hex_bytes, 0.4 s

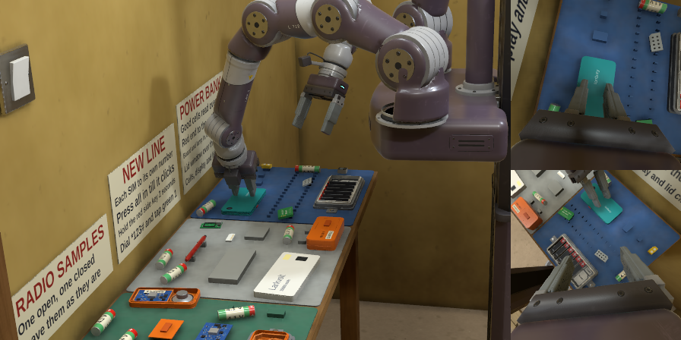R 105 581 1975, -40 83 -38, -67 2 74, 86. L -66 694 1868, 14 82 55, 97 1 -26, 30. Base. Camera 729, -2 33 94, 100 6 0

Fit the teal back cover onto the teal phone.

8008008008008008001617C880783B800800800AD5800800800
